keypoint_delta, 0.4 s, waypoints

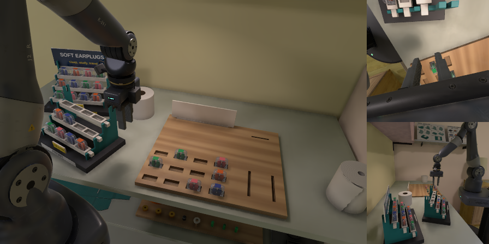R -144 427 594, -1 100 0, 31 0 95, 29. Base. Camera 1320, 3 58 82, 100 -5 0

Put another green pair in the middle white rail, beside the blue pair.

R586561465506500499498500501
